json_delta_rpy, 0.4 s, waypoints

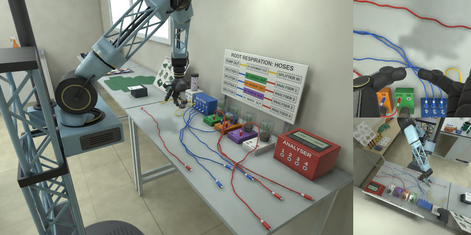R 613 212 144, -2 -5 -100, 9 99 -5, 22, tips 0 -23 158, 30 125 157, 0 22 160, -30 122 159. Base. Camera -23 -839 659, 46 78 -43, 86 -51 0

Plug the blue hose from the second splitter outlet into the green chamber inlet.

{"arm": {"position": {"x": -16.4, "y": -142.8, "z": -17.0}, "rotation": {"roll": -0.1, "pitch": 0.0, "yaw": -19.0}, "thumb": {"thumb_x": 0.0, "thumb_y": 0.2, "thumb_z": 0.0}, "index": {"index_x": 0.0, "index_y": 0.0, "index_z": 0.1}, "middle": {"middle_x": 0.0, "middle_y": -0.4, "middle_z": -0.1}, "ring": {"ring_x": 0.0, "ring_y": 3.3, "ring_z": -3.2}}}
